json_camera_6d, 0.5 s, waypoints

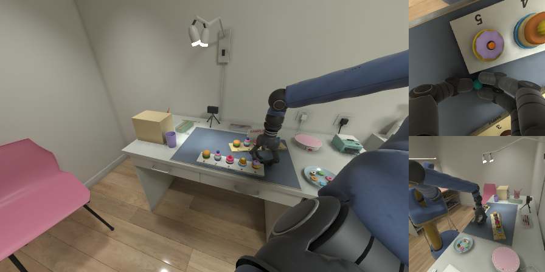R 322 145 761, 0 86 52, -77 -33 55, 7, tips 0 -17 158, 15 12 159, -15 12 160. Base. Head -37 31. Camera 535, 0 -86 -52
{"arm": {"position": [0.322, 0.145, 0.761], "rotation": [-0.643, 0.397, -0.655, -0.766, -0.332, 0.550], "gripper": 0.007, "thumb": [0.000, -0.017, 0.158], "index": [0.015, 0.012, 0.159], "middle": [-0.015, 0.012, 0.160]}, "base": [0.000, 0.000, 0.000], "head": [-0.650, 0.540]}

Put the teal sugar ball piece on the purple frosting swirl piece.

{"arm": {"position": [0.321, 0.123, 0.747], "rotation": [-0.387, 0.477, -0.789, -0.922, -0.199, 0.332], "gripper": 0.005, "thumb": [0.000, -0.017, 0.158], "index": [0.015, 0.011, 0.159], "middle": [-0.015, 0.011, 0.160]}, "base": [0.000, 0.000, 0.000], "head": [-0.647, 0.542]}
